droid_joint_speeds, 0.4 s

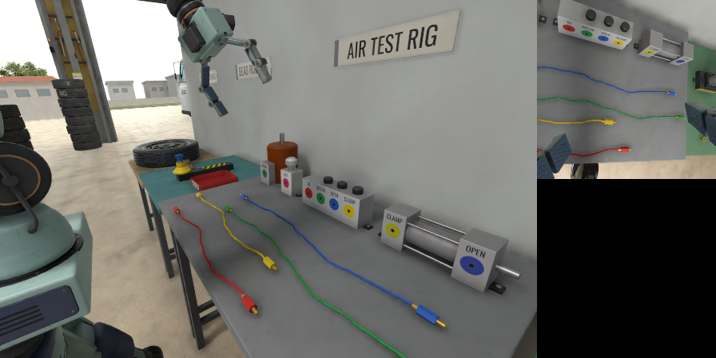R joints -30 -6 -13 107 -29 66 0, 463 -5 391, 36 -34 -87, 34 -82 46, 138. Torso joints 373. Base. Camera 186 -521 409, 51 79 -34, 83 -55 -5

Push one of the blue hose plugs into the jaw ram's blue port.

[0.27, 0.12, -0.11, -0.18, 0.19, 0.03, 1.34, 0.00, 0.000, 0.000, 0.000, 0.000]
